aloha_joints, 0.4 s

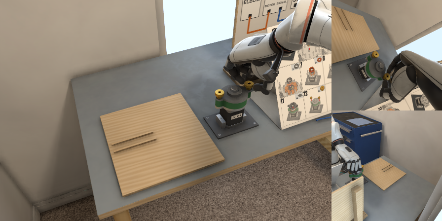R joints 28 -8 113 8 45 -68, 549 -206 122, 5 -27 -96, 98 20 0, 14, tips 24 41 155, 24 92 156, 9 61 105, -14 57 94, -31 56 85. Torso joints 300. Camera 107 315 635, 65 -35 -67, -53 -85 -7
[0.486, -0.144, 1.972, 0.139, 0.792, -1.188, 0.10, 0.024, 0.041, 0.155, 0.024, 0.092, 0.156, 0.009, 0.061, 0.105, -0.014, 0.057, 0.094, -0.031, 0.056, 0.085, 0.300]

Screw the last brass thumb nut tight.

[0.600, -0.043, 1.869, 0.358, 1.100, -1.901, 0.10, 0.024, 0.042, 0.155, 0.024, 0.092, 0.156, 0.009, 0.061, 0.106, -0.014, 0.057, 0.094, -0.030, 0.056, 0.084, 0.300]
